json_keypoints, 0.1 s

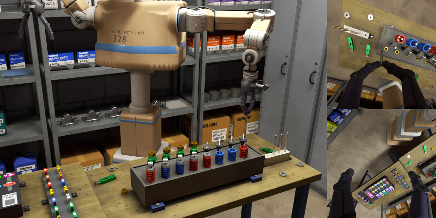R 312 -354 1362, 0 0 -100, 0 100 0, 126, tips 0 -74 146, 0 74 147. L 193 540 1066, 0 1 -100, 86 -50 0, 2, tips 0 9 145, 0 -9 146. Base. Camera 1574 528 1582, -91 -23 -35, -25 97 0
{"right": {"points": [311.8, -354.1, 1482.4, 311.5, -427.3, 1362.5, 311.7, -281.2, 1362.3], "thumb": [0.0, -74.4, 146.1], "index": [0.0, 73.6, 146.7]}, "left": {"points": [192.5, 539.2, 1186.0, 202.2, 534.7, 1066.0, 183.2, 545.8, 1066.0], "thumb": [0.0, 9.4, 145.4], "index": [0.0, -9.2, 145.8]}, "base": [0.0, 0.0, 0.000]}

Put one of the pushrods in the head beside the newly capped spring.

{"right": {"points": [311.6, -354.1, 1482.5, 311.4, -427.2, 1362.5, 311.5, -281.1, 1362.5]}, "left": {"points": [222.1, 493.9, 1187.4, 229.5, 488.0, 1067.4, 213.6, 500.1, 1067.5], "thumb": [0.0, -5.4, 138.2], "index": [0.0, 12.8, 134.8]}, "base": [0.0, -0.1, 0.000]}
